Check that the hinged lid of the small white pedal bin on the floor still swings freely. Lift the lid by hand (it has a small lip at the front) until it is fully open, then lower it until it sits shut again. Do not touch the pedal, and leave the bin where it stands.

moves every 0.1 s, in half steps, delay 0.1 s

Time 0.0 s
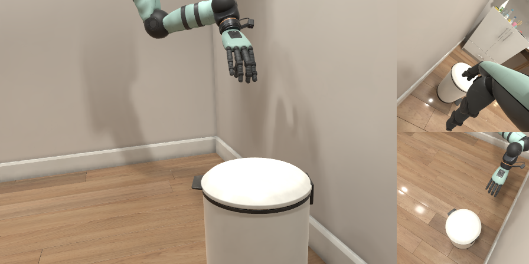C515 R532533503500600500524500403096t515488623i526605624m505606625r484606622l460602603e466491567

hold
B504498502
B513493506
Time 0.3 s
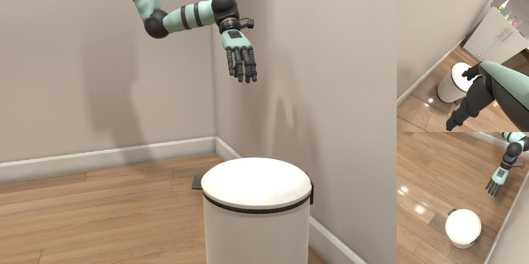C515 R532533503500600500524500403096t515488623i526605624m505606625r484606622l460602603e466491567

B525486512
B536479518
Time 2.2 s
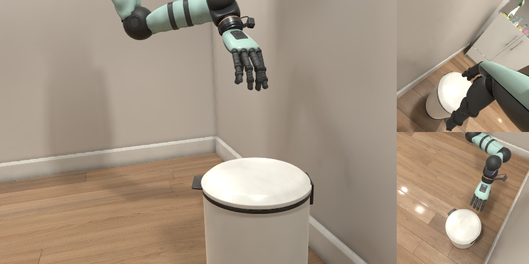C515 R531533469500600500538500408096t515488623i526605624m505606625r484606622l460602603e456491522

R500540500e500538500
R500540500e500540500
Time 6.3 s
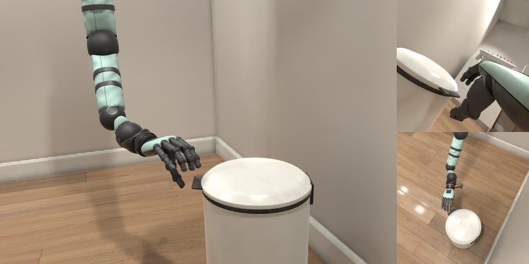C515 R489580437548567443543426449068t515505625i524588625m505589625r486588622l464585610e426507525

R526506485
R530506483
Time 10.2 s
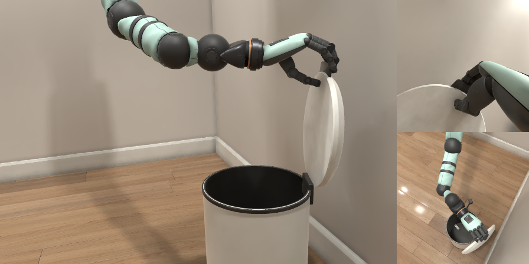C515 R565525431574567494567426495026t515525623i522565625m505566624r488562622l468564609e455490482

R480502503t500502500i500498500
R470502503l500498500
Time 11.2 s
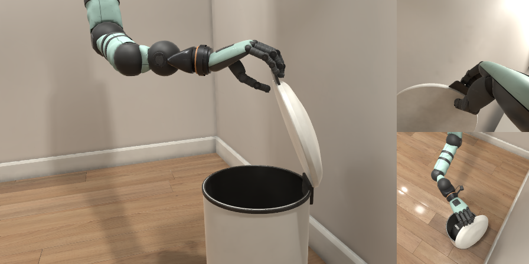C515 R536527433572567484565426486027t515526624i522568625m505568625r487568622l467569609e436503502

R414542508500530500500t500496500i500503500m500503500r500503500l499503500
R419552504500530500500t500498500m500502500l500501500
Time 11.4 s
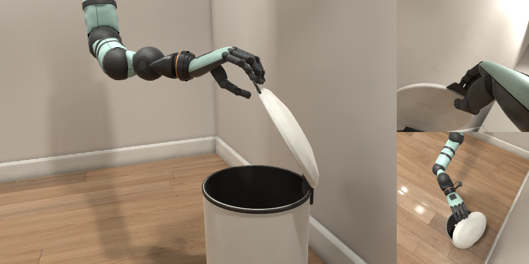C515 R525531433570567476564426479029t515525624i522569625m505569625r487570621l467570610e431505512

R426566505500530500500t500497500i500503500m500503500r500502500l499503500
R438576503498532499500l500501500
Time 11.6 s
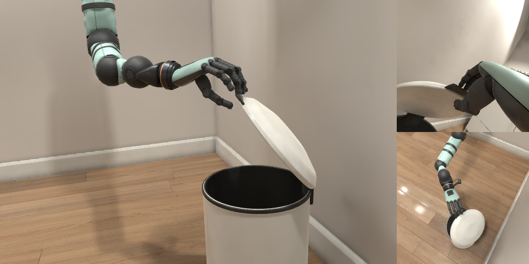C515 R516536434567567468561426471032t515523624i523570625m505570625r487571621l467571609e427506521

R448586503500532500500t500497500i500503500m500503500r500503500l499503500
R456592502500530500500t500498500r500502500l500500499
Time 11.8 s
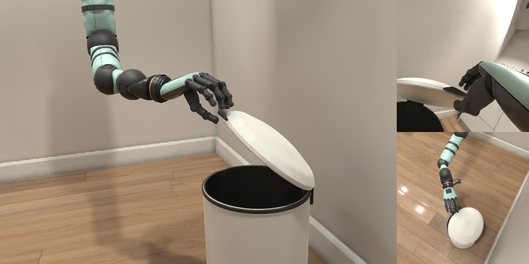C515 R508545433563567460556426464035t515522624i523572625m505572625r487572622l467573609e425507527

R463590500500526500500t500497500i500502500m500503500r500503500l499503500
R474586498500522500500t500499500r500501500l500501500
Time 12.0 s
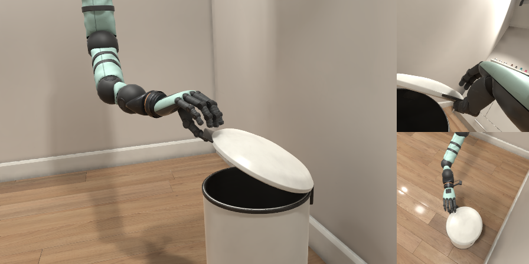C515 R503555434558567453552425458038t515520624i523574625m505573625r487574622l466574609e425507530

R484578498499520502500t500497500i500503500m500503500r500503500l499504500
R492568497499516502500i500502500r500501500l500502500
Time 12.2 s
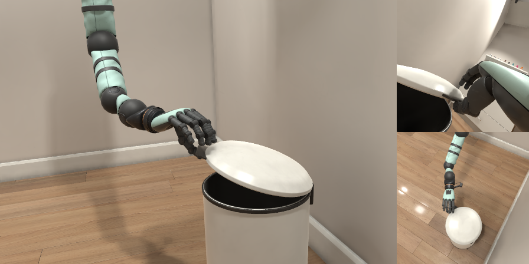C515 R499565433554567449548425453041t515519624i523574625m505575625r487575622l466575609e425507528

R497554498500510500500t500496500i500503500m500503500r500503500l499503500
R501540496502506501500t500498500i500501500m500501500r500501500
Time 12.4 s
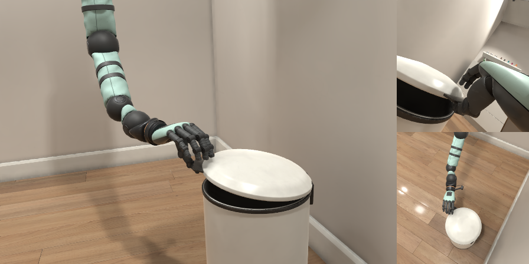C515 R498573433550566445545425451045t515517624i523576625m505576626r487576622l466577609e426507525

R505528496502504501500t501496500i500503500m500503500r500503500l499503500
R505520496t501494500i501506500m500506500r499506500l499506500
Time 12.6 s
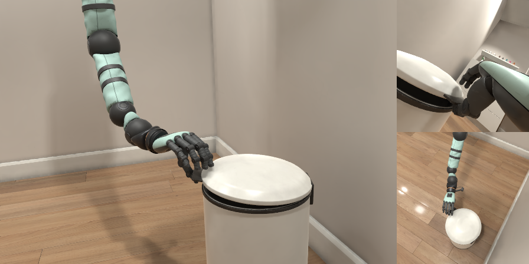C515 R498577433549567444544425450049t514514624i523577625m505578626r486577622l465578609e428506522

R505516496500502500500t502491500i501509500m500509500r499509500l499507500
R505512496t502491500i501508500m500508500r499509500l498507500
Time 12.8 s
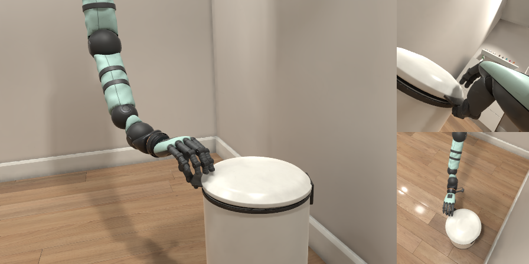C515 R498579432548567443543426449053t514511624i523579625m505579626r486579622l465580609e429506519

R504508501t502494500
R500504500
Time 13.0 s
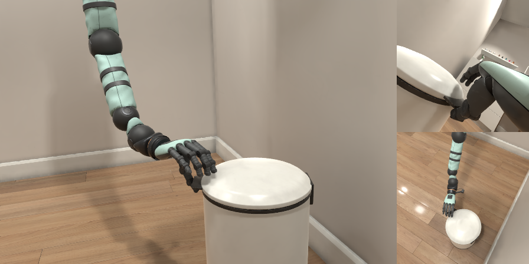C515 R498581432548567443543425449068t515503624i524586625m505586626r486586622l464586609e430506517

Rt500502500i500501500
Rt499504500
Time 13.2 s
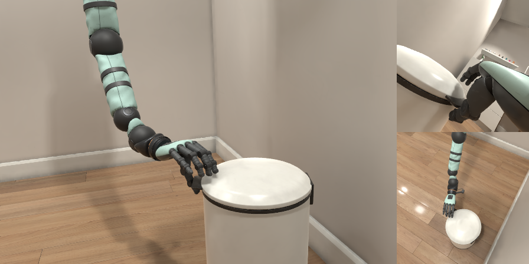C515 R499582432548567443543425449072t516501624i524588625m505588626r485589622l463588609e431506516

Rt499502500i500502500m500502500r500502500l500502500
R495500504i500503500m500503500r500503500l499503499
